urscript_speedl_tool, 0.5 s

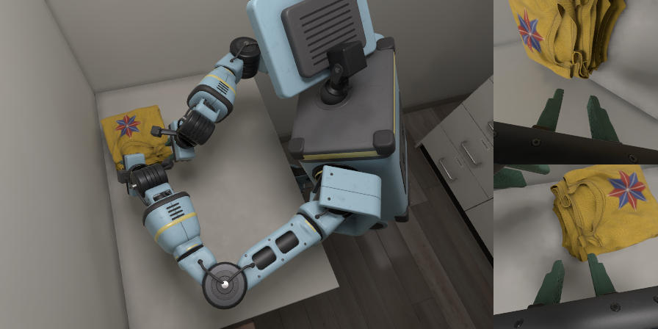R -161 904 491, -45 88 14, -23 -27 94, 35. L -286 906 422, -53 71 46, 12 60 -79, 35. Base. Camera 1053, 7 89 45, 100 -8 0

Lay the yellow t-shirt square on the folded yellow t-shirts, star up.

speedl(in_tool([-0.027, 0.030, -0.076, 0.08, -0.07, 0.01]), a=5) # right
rq_move(44) # right
speedl(in_tool([-0.005, -0.047, -0.063, -0.12, -0.03, 0.03]), a=5) # left
rq_move(36) # left
set_base([0.000, 0.000, 0.000])
